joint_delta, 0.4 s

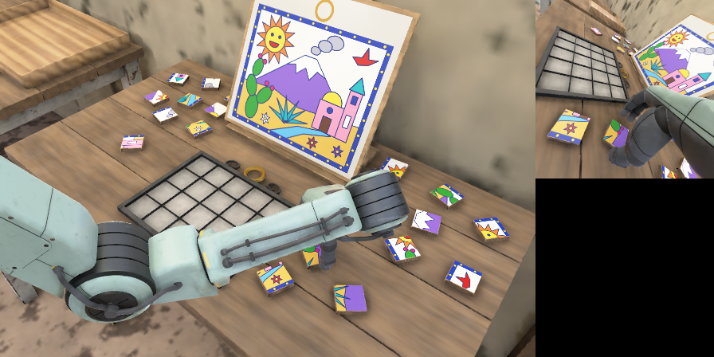R joints 38 25 79 38 -101 -82, 570 -228 44, 0 0 -100, 62 78 0, 68, tips 20 13 149, 31 100 150, 8 100 150, -13 48 80. Torso joints 708. Base. Camera 118 -471 674, 57 46 -68, 62 -78 0

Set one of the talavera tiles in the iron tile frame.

R500501465497527480501t500500500i500500500m500500500r500500500
